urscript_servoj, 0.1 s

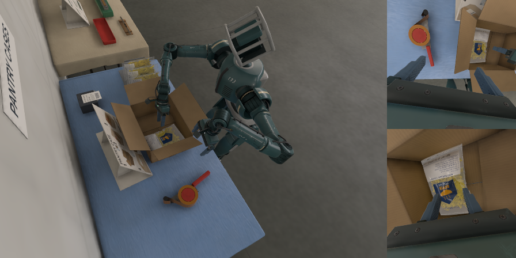R joints 87 21 -95 92 84 -61 66, 501 24 145, 18 35 -92, 13 -93 -33, 50. L joints 138 77 -110 112 109 -93 38, 403 339 360, 26 -17 -95, 1 -98 18, 110. Torso joints 370. Base. Camera 706 829 1240, -28 -52 -81, -94 33 11
servoj([1.5202, 0.3733, -1.6566, 1.5994, 1.4599, -1.0651, 1.1542]) # right
rq_move(140) # right
servoj([2.4081, 1.3354, -1.9279, 1.9513, 1.9052, -1.6146, 0.6704]) # left
rq_move(0) # left
set_torso([0.370])
set_base([0.000, 0.000, 0.0000])

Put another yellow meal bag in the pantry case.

servoj([1.6461, 0.3524, -1.6338, 1.6294, 1.5057, -1.2503, 1.1954]) # right
